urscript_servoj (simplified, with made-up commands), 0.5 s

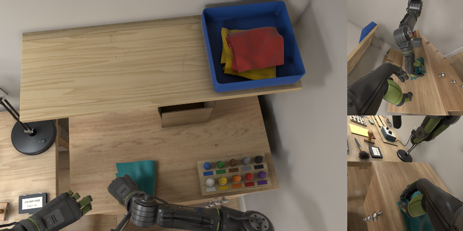R joints 46 29 -70 109 31 -67 40, 440 -11 15, -1 3 -100, 83 56 1, 5, tips 15 38 123, 23 58 125, 6 59 124, -10 41 58, -22 41 53. L joints 71 58 -77 126 73 -46 -12, 420 97 157, 29 -8 -95, -22 96 -15, 35, tips 15 -22 125, 24 -72 125, 6 -72 125, -10 -40 66, -21 -39 59. Torso joints 468. Base. Camera 337 -149 1044, 31 -8 -95, -22 -98 1
right: servoj([0.8007, 0.5134, -1.2180, 1.9081, 0.5455, -1.1636, 0.7060])
right: rq_move(241)
right: set_thumb([0.015, 0.038, 0.123])
right: set_index([0.023, 0.058, 0.125])
right: set_middle([0.006, 0.059, 0.124])
right: set_ring([-0.010, 0.041, 0.058])
right: set_little([-0.022, 0.041, 0.053])
left: servoj([1.2313, 1.0056, -1.3377, 2.1947, 1.2742, -0.8008, -0.2079])
left: rq_move(161)
left: set_thumb([0.015, -0.022, 0.125])
left: set_index([0.024, -0.072, 0.125])
left: set_middle([0.006, -0.072, 0.125])
left: set_ring([-0.010, -0.040, 0.066])
left: set_little([-0.021, -0.039, 0.059])
set_torso([0.468])
set_base([0.000, 0.000, 0.0000])

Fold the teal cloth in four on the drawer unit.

right: servoj([0.8052, 0.5134, -1.2156, 1.9126, 0.5530, -1.1724, 0.7058])
right: rq_move(228)
right: set_thumb([0.015, 0.034, 0.124])
right: set_index([0.023, 0.059, 0.125])
right: set_middle([0.006, 0.060, 0.124])
right: set_ring([-0.010, 0.041, 0.063])
right: set_little([-0.021, 0.039, 0.057])
left: set_thumb([0.015, -0.022, 0.124])
left: set_index([0.024, -0.071, 0.126])
